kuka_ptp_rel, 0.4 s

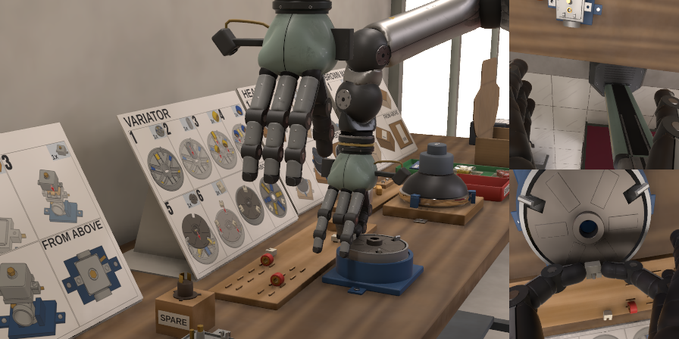R joints 107 43 -117 109 -67 9 69, 505 -209 920, 0 9 -100, 8 99 9, 13, tips 0 -17 129, 23 82 143, 0 14 131, -23 82 143. L joints -22 137 46 125 -72 41 -111, 414 254 1152, 0 0 -100, 0 -100 0, 126, tips 0 76 145, 23 -74 147, 0 -74 147, -23 -74 147. Torso joints 733. Base. Camera 110 1018 1309, 41 -89 -21, -91 -42 0

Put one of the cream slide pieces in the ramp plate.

R: GRIP(21.7)
R: SET_thumb({thumb_x 0.0, thumb_y -3.8, thumb_z -0.3})
R: SET_middle({middle_x 0.0, middle_y 4.5, middle_z 0.2})
R: SET_ring({ring_x 0.0, ring_y 0.9, ring_z -0.9})
